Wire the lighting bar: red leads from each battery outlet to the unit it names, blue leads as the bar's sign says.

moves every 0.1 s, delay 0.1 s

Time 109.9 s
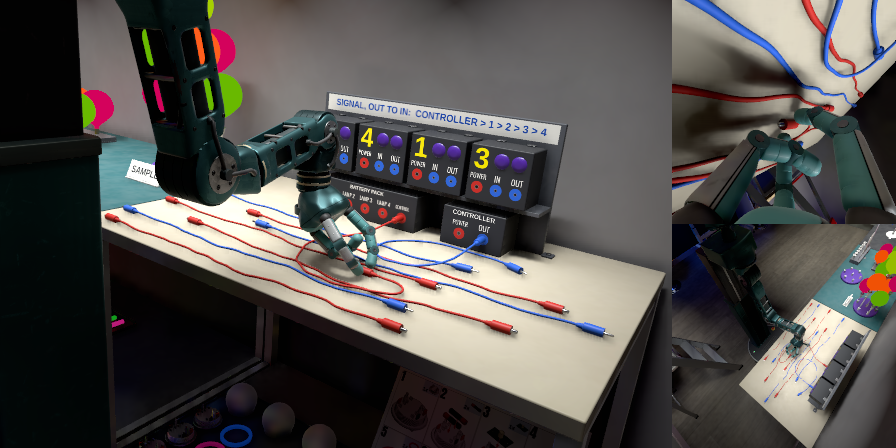C518 R515593478557572461560431459033t500530607i520511652m481511652e456546439

R500482500
R500481500
R500486500
R501492500
hold
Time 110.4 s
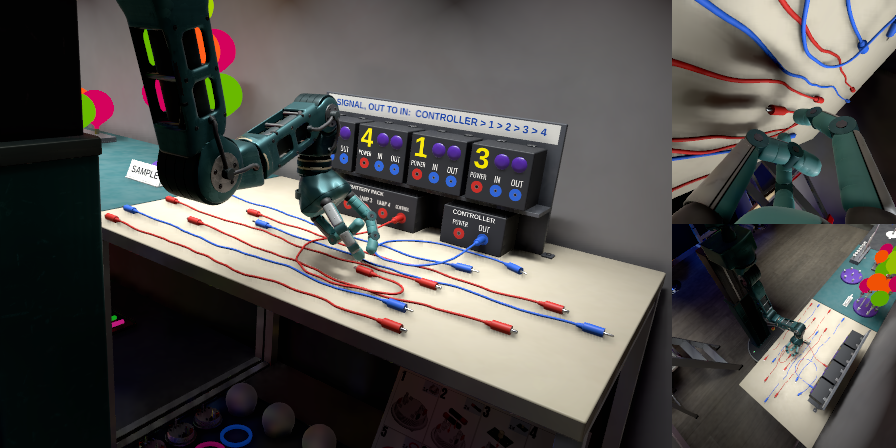C518 R515585478557572461560431459033t500530607i519511652m481511652e457546440

hold
hold
hold
hold
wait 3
R505499503499494500500
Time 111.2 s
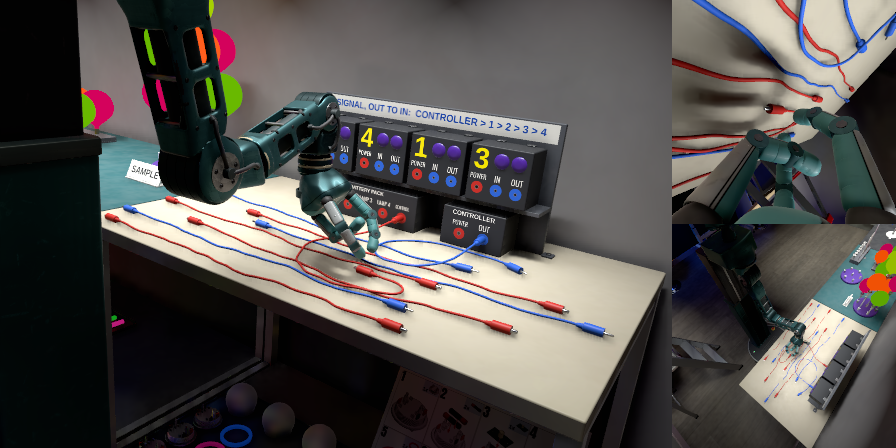C518 R515585478557572461560431459032t500530607i519511652m481511652e457546440

R510497506499488500500
R514496508499485500500
R516496509499483500500
R515496509499481500500
R514496509499481501500
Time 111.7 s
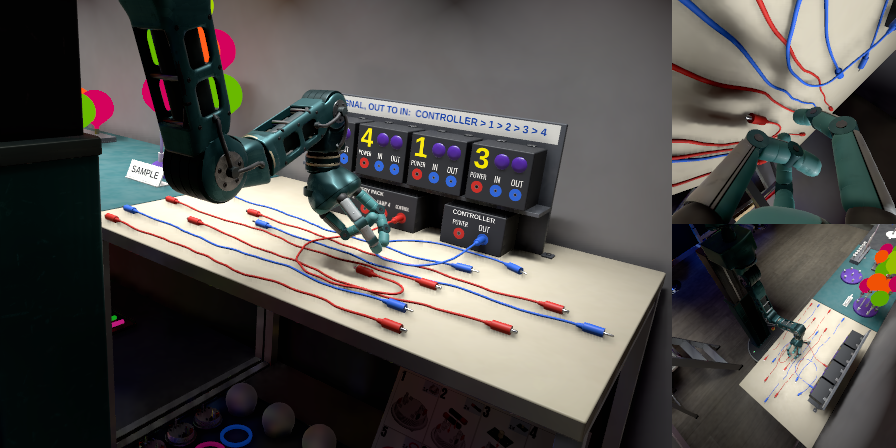C518 R522583483566572477569430479033t500530607i519511652m481511652e459546441

R513496509499482501500
R512496510499482500500
R511496510499481500500
R511495510499481500500
R510495509499482500500
